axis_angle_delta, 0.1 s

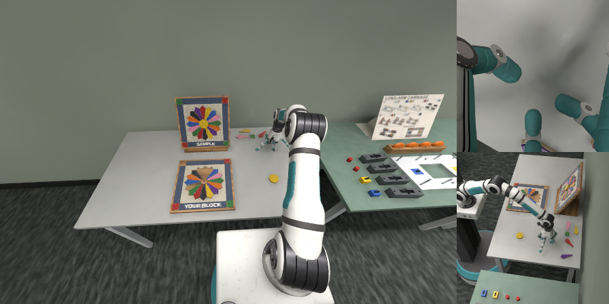R 712 -152 43, 0 0 -100, 100 -3 0, 46, tips 0 -31 133, 108 -35 133, 18 25 133, -18 25 133, -113 -37 129. Base. Camera 22 182 798, 66 -4 -75, -5 -100 0

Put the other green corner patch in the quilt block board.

position: -0.1 -0.1 0.1; rotation: 0.75 -0.66 -0.01 0.1; gripper: 4.6; thumb: 0.0 0.0 0.0; index: 0.4 -0.1 -0.5; middle: 0.0 0.0 0.0; ring: 0.1 0.0 0.0; little: 0.0 0.0 0.0
base: 0.6 0.5 0.0
